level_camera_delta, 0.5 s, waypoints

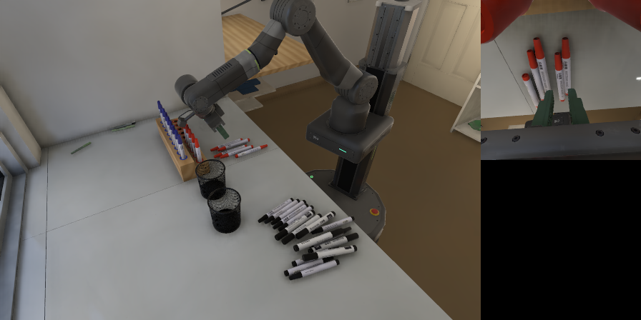R -88 608 857, 39 90 21, -46 -1 89, 20. Base. Camera 1503, -3 65 76, 100 4 0

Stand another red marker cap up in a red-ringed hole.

R504510500502500493500 B500500500
